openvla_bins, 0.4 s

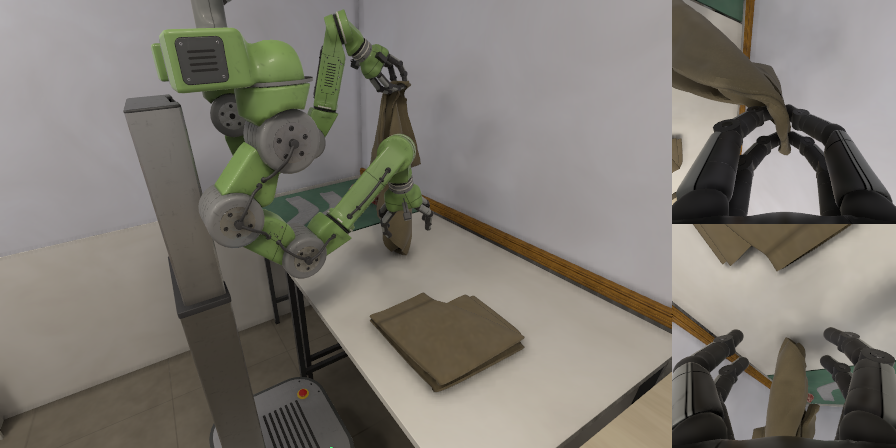R 196 4 968, 24 65 72, -97 20 14, 89, tips 18 -53 147, 18 52 146, -18 52 146, -18 -52 146. L 192 -433 1082, 73 35 58, 40 -92 4, 0, tips 18 4 147, 18 -12 147, -18 -6 147, -18 10 148. Base. Camera 684, -6 -89 -44

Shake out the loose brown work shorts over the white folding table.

128 128 128 128 128 128 182 128 128 128 128 128 128 128 128 128 128 128 128 127 119 124 131 131 124 0 128 128 128 128 128 128 128 128 129 128 128 128 128 128 128
